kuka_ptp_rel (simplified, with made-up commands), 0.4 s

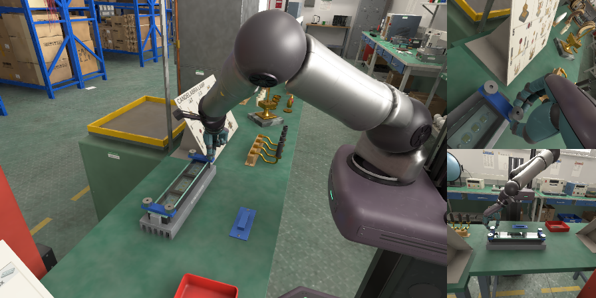R joints -37 65 -60 106 -141 -25 -133, 517 -152 914, 0 1 -100, 22 -98 -1, 20, tips 14 27 124, 24 62 125, 6 60 126, -10 40 66, -21 39 59. Torso joints 751. Base. Camera 258 587 1376, 24 -84 -49, -95 -30 4

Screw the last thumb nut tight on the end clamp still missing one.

PTP_REL {A1 6.94, A2 11.47, A3 -7.88, A4 -20.02, A5 0.83, A6 -39.98, A7 40.92}
GRIP(1.6)
SET_thumb({thumb_x 2.1, thumb_y 15.2, thumb_z -4.4})
SET_index({index_x -1.1, index_y -7.1, index_z -2.0})
SET_middle({middle_x -0.9, middle_y -7.6, middle_z -2.5})
SET_ring({ring_x 0.1, ring_y -0.2, ring_z -3.8})
SET_little({little_x 0.2, little_y -0.1, little_z -2.9})
